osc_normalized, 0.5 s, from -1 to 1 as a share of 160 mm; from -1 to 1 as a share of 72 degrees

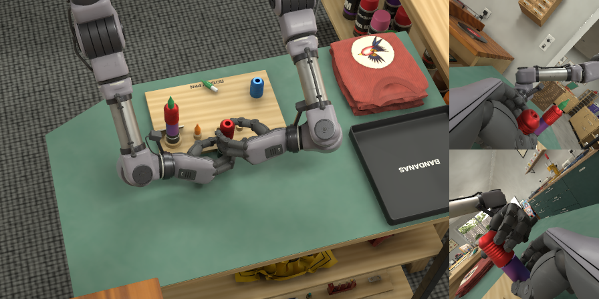R 244 51 859, -59 78 -23, 80 61 1, 22, tips 16 28 124, 22 66 125, 5 65 125, -12 43 55, -28 40 51. L 245 59 924, -77 -59 -24, -61 80 0, 33, tips 16 -26 124, 23 -74 125, 5 -73 124, -11 -40 61, -27 -38 55. Base. Camera 1181 -223 2321, -53 16 -83, 25 97 3

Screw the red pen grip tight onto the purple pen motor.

[0.000, 0.000, 0.000, 0.000, 0.000, 0.000, 0.84, -0.008, 0.002, 0.006, 0.000, 0.000, 0.000, 0.000, 0.000, 0.000, 0.000, 0.000, 0.000, 0.000, 0.000, 0.000, -0.003, 0.005, 0.001, 0.000, 0.000, 0.000, 0.31, 0.000, 0.000, 0.000, 0.002, 0.010, 0.000, 0.000, 0.000, 0.000, 0.000, 0.000, 0.000, 0.000, 0.000, 0.000, 0.000, 0.000, 0.000]
